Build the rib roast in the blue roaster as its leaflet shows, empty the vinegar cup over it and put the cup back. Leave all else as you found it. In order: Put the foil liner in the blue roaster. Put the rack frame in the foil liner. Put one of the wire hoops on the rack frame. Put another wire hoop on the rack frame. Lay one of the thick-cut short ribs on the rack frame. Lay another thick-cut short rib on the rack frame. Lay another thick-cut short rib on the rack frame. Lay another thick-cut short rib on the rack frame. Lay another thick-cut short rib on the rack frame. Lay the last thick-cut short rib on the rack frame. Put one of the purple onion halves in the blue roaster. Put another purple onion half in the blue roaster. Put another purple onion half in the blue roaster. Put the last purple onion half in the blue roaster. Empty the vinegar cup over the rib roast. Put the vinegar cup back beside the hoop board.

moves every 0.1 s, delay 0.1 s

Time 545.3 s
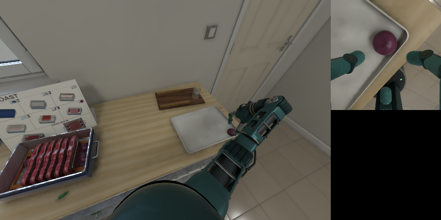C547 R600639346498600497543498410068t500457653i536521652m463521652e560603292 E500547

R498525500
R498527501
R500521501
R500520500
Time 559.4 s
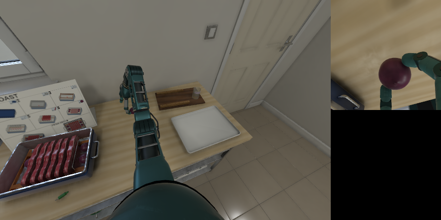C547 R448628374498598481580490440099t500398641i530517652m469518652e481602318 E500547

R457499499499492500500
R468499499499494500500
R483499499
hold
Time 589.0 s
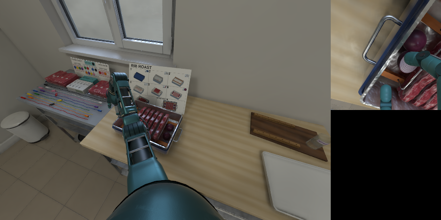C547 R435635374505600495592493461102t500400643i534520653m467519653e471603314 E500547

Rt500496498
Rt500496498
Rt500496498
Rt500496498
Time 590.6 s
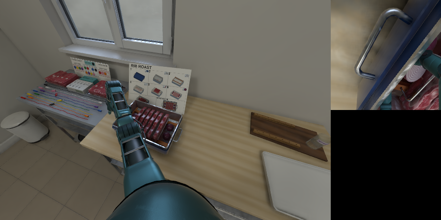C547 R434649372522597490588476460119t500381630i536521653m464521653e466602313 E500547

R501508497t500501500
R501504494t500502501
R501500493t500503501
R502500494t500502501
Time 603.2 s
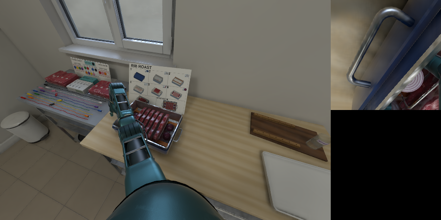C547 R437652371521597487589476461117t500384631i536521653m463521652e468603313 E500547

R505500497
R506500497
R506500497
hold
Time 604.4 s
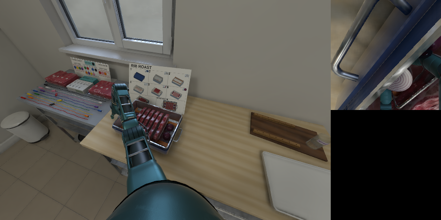C547 R440652368522597488593476471117t500384631i536521653m463521652e470607312 E500547

hold
hold
hold
Ri496498500m503498501
hold
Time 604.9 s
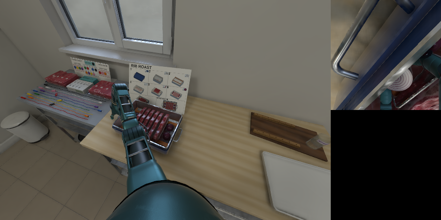C547 R440652368522597488593476472117t500384631i536521653m463521652e470607312 E500547

Ri496498500m504498500
Ri496498500m504497500
Ri496498500m505497500
Ri496498500
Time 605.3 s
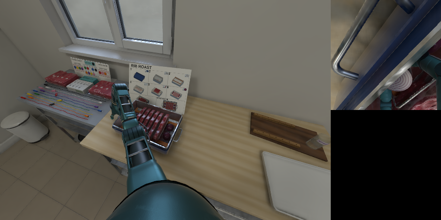C547 R440652368522597488593476472110t500384631i532518653m468519653e470607312 E500547

Ri496497500m505497500
Ri495497499m506497499
Ri494497499
Rm506497498
hold
Ri494497498
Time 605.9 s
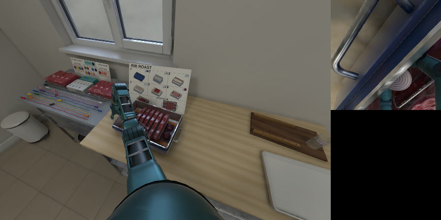C547 R440652368522597488593476472108t500384631i530517653m469518654e470607312 E500547

R500499500
R500497501
R499494501
R498493501
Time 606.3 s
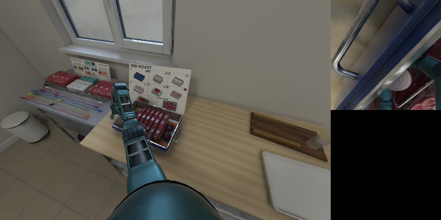C547 R440651368522597488593476472107t500384631i530517653m469518653e470606312 E500547

R498492500
R498493500
R498493501
hold
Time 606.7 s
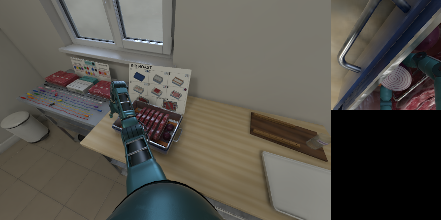C547 R439648369522597488593476472107t500384631i530517653m469518653e470605313 E500547

hold
hold
R500490499502500501500
R500481499504499502500
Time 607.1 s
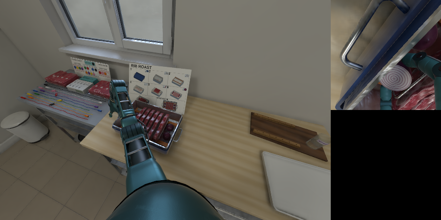C547 R439647369522597488593476472107t500384631i530517653m469518653e469604313 E500547

R501476499505499503500
R501475499505499505500
R502472499504500508500
R504468499504501511500
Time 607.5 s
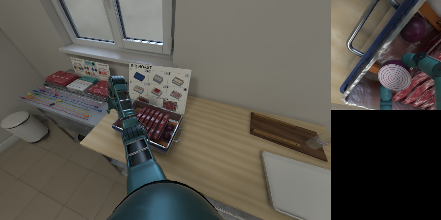C547 R439638369517598495594482472107t500384631i530517653m469518653e470606312 E500547

R511467498504502514500
R520471495505503514500
R534482491505506511500
R546492488504508508500
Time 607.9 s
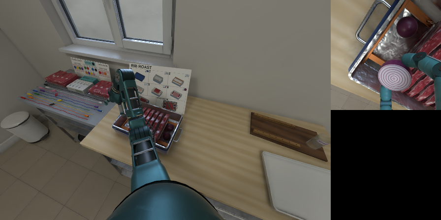C547 R442626368500600501595500470107t500384631i530517653m469518653e478609313 E500547

R552498486504510507500
R553500486504510506500
R553501486504510506500
R553501487504510506500
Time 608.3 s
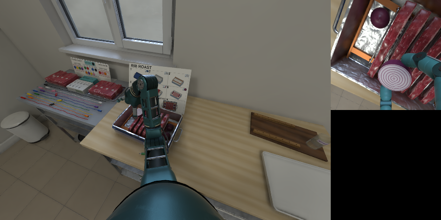C547 R463622362487599511589516458107t500384631i530517653m469518653e492620308 E500547

R553501487504511506500
R553500486503511506500
R552500486503510505500
R553500486504510505500
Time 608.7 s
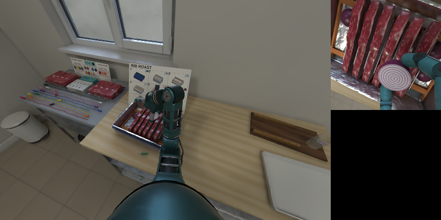C547 R483622357481596519581527447107t500384631i530517653m469518653e507628301 E500547

R553500486504510506500
R552500486504510506500
R552500487505510506500
R552500487504510506500
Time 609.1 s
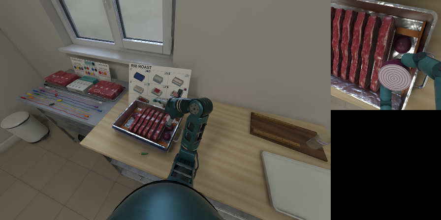C547 R508622351475592530568538437107t500384631i530517653m469518653e521632292 E500547

R552501488504510506500
R552502489504510505500
R552505495504509505500
R551508502504508505500
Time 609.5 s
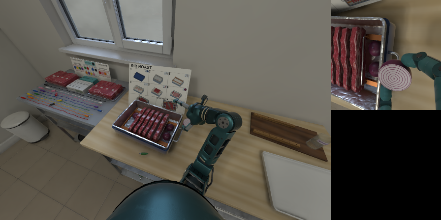C547 R531622346472587540554548431107t500384631i530517653m469518653e532635282 E500547

R547513511504508503500
R543516518504507502500
R538518524503505502500
R534520527502504501500
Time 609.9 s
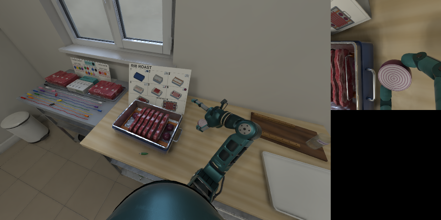C547 R551627350471583548543556429107t500384631i530517653m469518653e539634277 E500547

R531521529502504500500
R529521529502503500500
R522520523502502500500
R515519516502502500500
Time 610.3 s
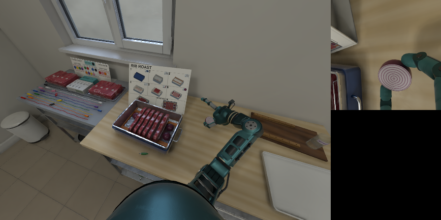C547 R565636362472581552538559428107t500384631i530517653m469518653e544629281 E500547

R508518510
R504517506
R501517503
R500516501
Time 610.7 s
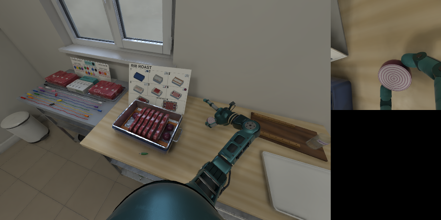C547 R570644367472580554536560429107t500384631i530517653m469518653e545628282 E500547

R500510500
hold
hold
hold
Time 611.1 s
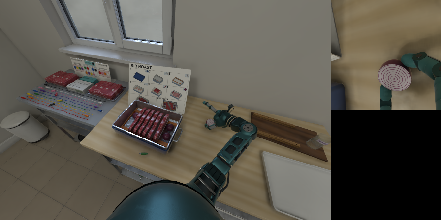C547 R570648367473580554536560429107t500384631i530517653m469518653e544628281 E500547

R500503500
R500506500
R500507500
R500505500
R499503500
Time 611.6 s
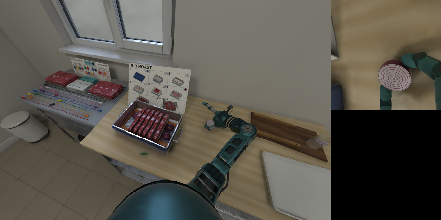C547 R570650367473580554536560429107t500384631i530517653m469518653e544629281 E500547

hold
hold
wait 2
Ri504502500m496503500
hold
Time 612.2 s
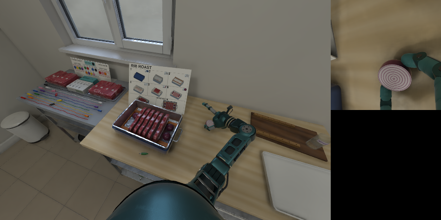C547 R570651367473580554536560429107t500384631i529517653m469518653e544629281 E500547

Ri504503500m495503500
Ri505503500m495503500
hold
Ri504502500
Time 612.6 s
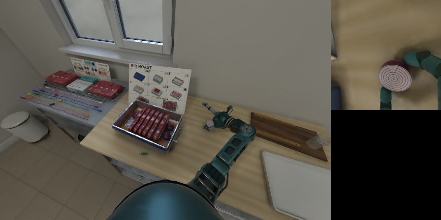C547 R570651367473580554536560429115t500384631i535520653m464521653e544629281 E500547

Ri503502500
hold
hold
R500500501496503498500
R500500502491505496500
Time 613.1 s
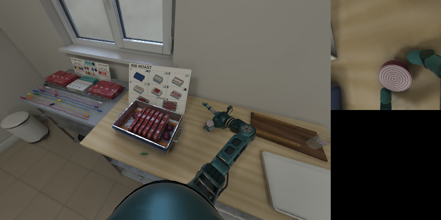C547 R570651367473580553536560428119t500384631i538522653m462522653e544629281 E500547

R499500503487506494500
R499500503486506494500
R498500504485507494500
R499500504485507494500
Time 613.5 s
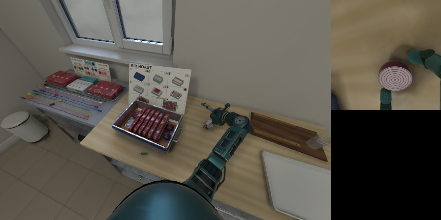C547 R570652368484591539533542416119t500384631i538522653m462522653e542628285 E500547

R500500504485507494500
R500501503484507495500
R500500503484507495500
R500501503484507496500
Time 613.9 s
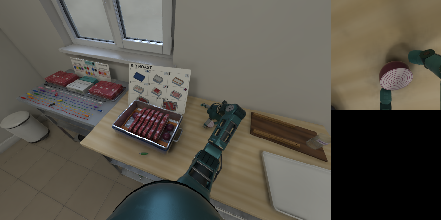C547 R571652369495598518526519405119t500384631i538522653m462522653e540623292 E500547

R500501503484507496500
R500501503484507496500
R500501503485507497500
R500501503486506498500
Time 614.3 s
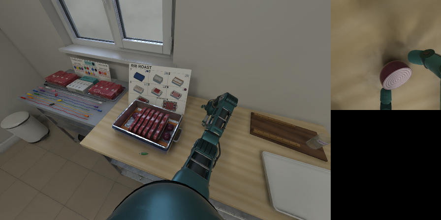C547 R571653369501600494516494401119t500384631i538522653m462522653e539615301 E500547

R501501502488505498500
R501501501491504498500
R500500501495502499500
hold
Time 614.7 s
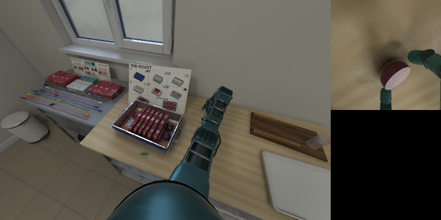C547 R571653369502597478509478403119t500384631i538522653m462522653e539606308 E500547

hold
hold
R500502501501500500500
R500503503
R500502502501500500500
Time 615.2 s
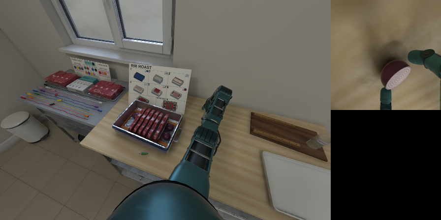C547 R571654370502597478509478403119t500384631i538522653m462522653e539605309 E500547

hold
hold
Ri496497500m505497500
hold
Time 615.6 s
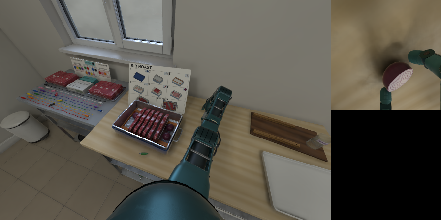C547 R571654370502598479509479403119t500384631i538522653m462522653e539605309 E500547

hold
Ri496498500m505497500
Ri496498500m505497500
Ri496498500
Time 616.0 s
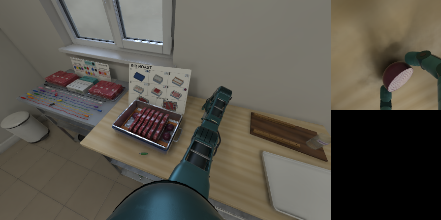C547 R571654370502598479509479403111t500384631i533519653m468518653e539605309 E500547

Ri496498500m504498499
Ri496497500m506497499
Rm506497498
Rm506497498
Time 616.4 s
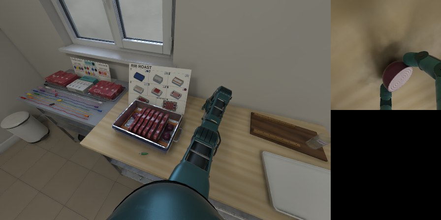C547 R571654370502598479509479403108t500384631i532518653m471517653e539605309 E500547

Rm506497498
hold
R500499500501500500500m505497499
R500494500504500500500
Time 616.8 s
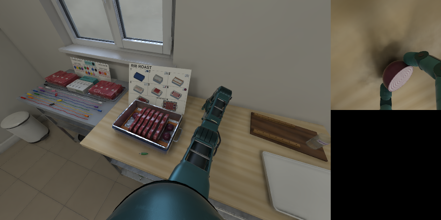C547 R571654370502598479509479403107t500384631i532519654m472516652e539605309 E500547

R500490499508499501500
R500490498513498502500
R500493496515497502500
R500495496516496502500
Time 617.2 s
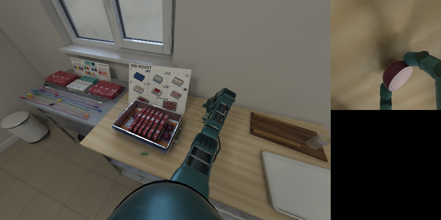C547 R571651370501600493511493401107t500384631i533519654m472516653e539611305 E500547

R499495497516496502500
R500495497517497503500
R500496496517497503500
R500497496516496503500
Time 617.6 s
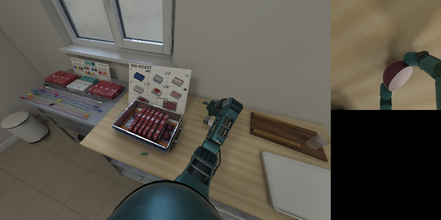C547 R571648369497598518516518403107t500384631i533519654m472516653e539621295 E500547

R500497496516496504500
R500498496516496504500
R500499496517496504500
R501499496517497504500
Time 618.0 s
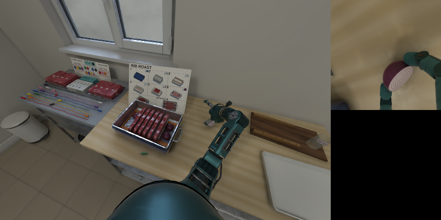C547 R571647368491591541520542412107t500384631i533519654m472516653e539629286 E500547

R501500496516497504500
R501500496516496505500
R501501496516496505500
R501502496516496505500
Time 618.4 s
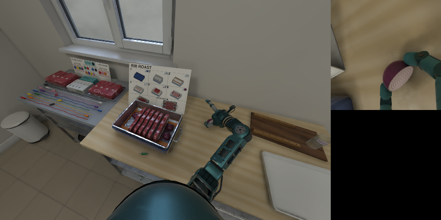C547 R571646367483577561521564426107t500384631i533519654m472516653e538634278 E500547

R501502497517496505500
R501503496516496505500
R501503496516497505500
R501503496516497506500
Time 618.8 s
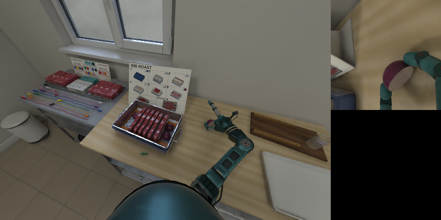C547 R571647366474559576520581444107t500384631i533519654m472516653e538636273 E500547

R500503497515496506500
R501503498512497505500
R501502498509498504500
R500501499505499502500
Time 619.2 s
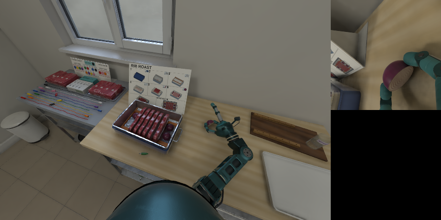C547 R571648365467540585514592463107t500384631i533519654m472516653e539636271 E500547

hold
hold
hold
R500501500
R500502500
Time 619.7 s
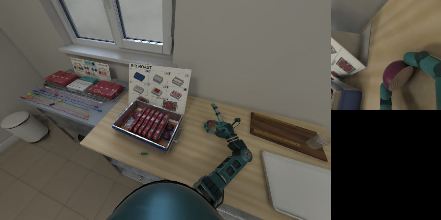C547 R571648365466537586514593465107t500384631i533519654m472516653e540636271 E500547

hold
hold
Rt500507506m502499500
R500501500
Rt500507506m503498499
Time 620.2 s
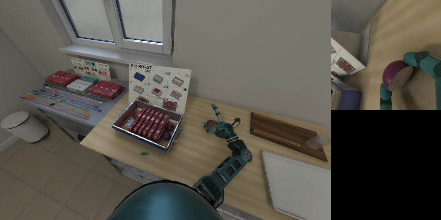C547 R571648365466537586514593465106t500385632i533519654m472516653e540636271 E500547

Rt500507506m505497499
Rt500508505m506497498
Rt500508505
Rt500508505
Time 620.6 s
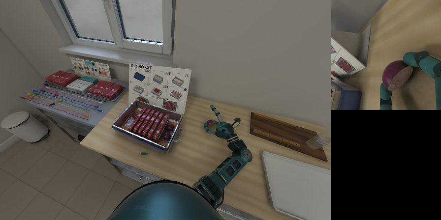C547 R571648365466537586514593465100t500395641i532519654m472516653e540636271 E500547

Rt500509505
Rt500509505
Rt500510505
Rt500510504
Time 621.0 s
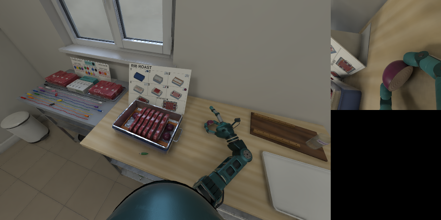C547 R571648365466537586514593465092t500406647i532519654m472516652e540636271 E500547

hold
Rt500508502
Rt500510503
Rt500510503
